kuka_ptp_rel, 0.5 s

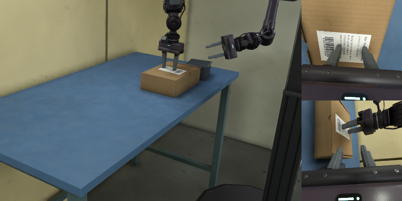R joints 28 59 -118 104 59 6 -32, 332 -137 163, 74 61 -27, 34 0 94, 40. L joints 70 2 -113 60 -59 -8 59, 475 -5 92, 3 0 -100, 100 -3 3, 47. Torso joints 927. Base. Camera -246 1456 560, 45 -81 -37, -86 -50 5

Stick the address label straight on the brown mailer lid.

R: PTP_REL {A1 -0.11, A2 0.01, A3 -0.06, A4 0.07, A5 0.16, A6 0.06, A7 -0.16}
L: PTP_REL {A1 0.24, A2 2.56, A3 0.92, A4 6.63, A5 -0.94, A6 -3.12, A7 3.07}
